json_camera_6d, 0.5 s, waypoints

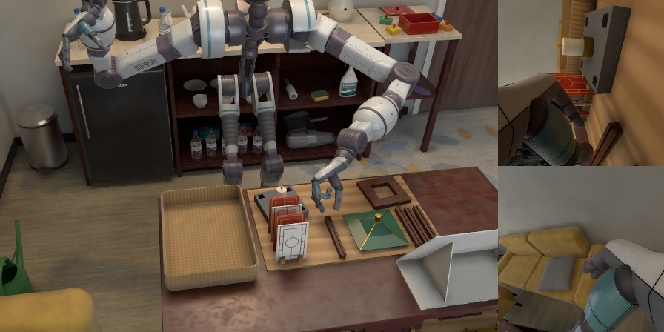R -566 -382 1735, 44 88 -19, -90 43 -10, 119, tips 21 -14 152, 30 130 154, 6 130 155. L 277 139 1719, 12 97 -22, 98 -8 20, 15, tips 22 -33 153, 23 -83 154, 9 -55 93. Base. Camera 2015, 1 -79 -61
{"right": {"position": [-0.566, -0.382, 1.735], "rotation": [0.006, -0.214, -0.977, -0.898, 0.428, -0.099], "gripper": 0.119, "thumb": [0.021, -0.014, 0.152], "index": [0.030, 0.130, 0.154], "middle": [0.006, 0.130, 0.155]}, "left": {"position": [0.277, 0.139, 1.719], "rotation": [-0.176, 0.242, 0.954, 0.977, -0.076, 0.200], "gripper": 0.015, "thumb": [0.022, -0.033, 0.153], "index": [0.023, -0.083, 0.154], "middle": [0.009, -0.055, 0.093]}, "base": [0.000, 0.000, 0.000]}

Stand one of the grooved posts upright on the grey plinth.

{"right": {"position": [-0.566, -0.382, 1.735], "rotation": [0.006, -0.214, -0.977, -0.898, 0.428, -0.099], "gripper": 0.119, "thumb": [0.021, -0.014, 0.152], "index": [0.030, 0.130, 0.154], "middle": [0.006, 0.130, 0.155]}, "left": {"position": [0.279, 0.177, 1.749], "rotation": [-0.111, 0.268, 0.957, 0.985, -0.100, 0.142], "gripper": 0.015, "thumb": [0.022, -0.033, 0.153], "index": [0.023, -0.084, 0.154], "middle": [0.009, -0.055, 0.093]}, "base": [0.000, 0.000, 0.000]}
